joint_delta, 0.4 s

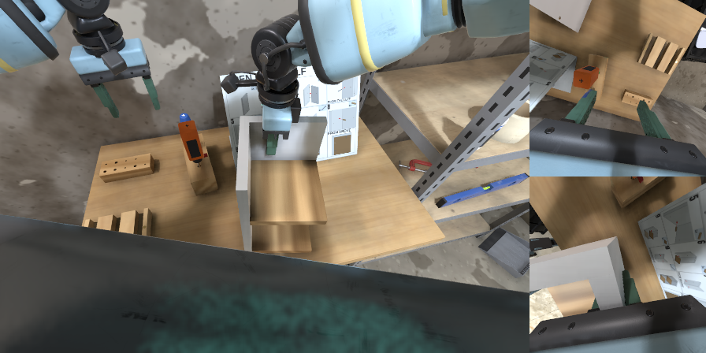R joints 128 -6 -130 79 -46 57 142, 459 52 250, 1 6 -100, 99 17 2, 18. L joints 102 56 -84 96 92 -100 -111, 470 342 310, -1 2 -100, -48 88 2, 72. Torso joints 511. Base. Head 9 53. Camera 95 11 628, 59 9 -80, 15 -99 0

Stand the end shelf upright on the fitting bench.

R492492499484504518495534 L499499499499500500500500 B500500500
